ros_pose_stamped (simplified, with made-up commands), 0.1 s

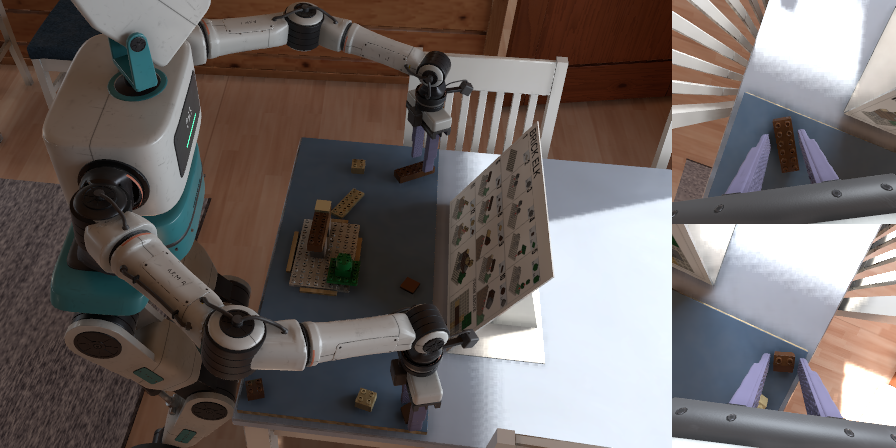R 565 -368 29, 0 0 -100, 19 -98 0, 45. L 616 289 53, 0 0 -100, 43 -90 0, 46. Base. Camera 438 -1028 1224, -1 68 -73, 100 3 1
right_pose: {position: {x: 0.5647, y: -0.3684, z: 0.0289}, orientation: {x: 0.995, y: 0.098, z: 0.000, w: 0.000}}
right_gripper: {position: 0.0455}
left_pose: {position: {x: 0.6159, y: 0.2888, z: 0.0532}, orientation: {x: 0.976, y: 0.218, z: -0.002, w: 0.000}}
left_gripper: {position: 0.0457}
base: {forward: 0.0000, left: 0.0000, turn_left: 0.000}

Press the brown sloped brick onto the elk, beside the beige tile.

right_gripper: {position: 0.0055}
